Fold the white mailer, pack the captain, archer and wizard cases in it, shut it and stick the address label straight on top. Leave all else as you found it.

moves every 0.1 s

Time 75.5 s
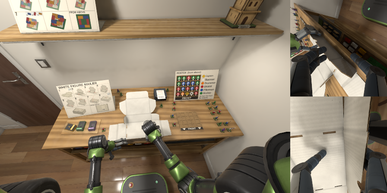C550 R504716335501599489509489401061t500460646i512538647m488538646e552657251 L458707314565570528435571472060t500539645i512462647m488462647e446655218 E495550

Rt500497501 L493492523499511500500
L497490521500511500500
L501489519500511500500
L505489518500511501500
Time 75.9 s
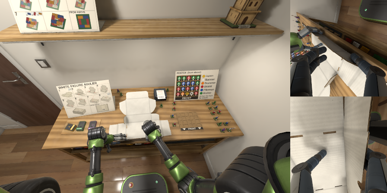C550 R504716335501599490509489401060t500460646i512538647m488538646e552657251 L456704321569570519432571481060t500539645i512462647m488462647e444657229 E495550

L509489518500510501500
L513491517500510500500
L516493515500510500500t500499500
Rt500497501 L520494512500509500500t500498500
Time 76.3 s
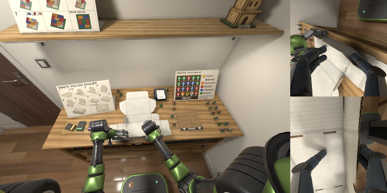C550 R504716335501599490509490401060t500460646i512538647m488538646e552657251 L460700327570571510430571490062t500541646i512462647m488462647e443657238 E495550

L522496510
L523497507t500497500
L524500504
L525502500t500495500
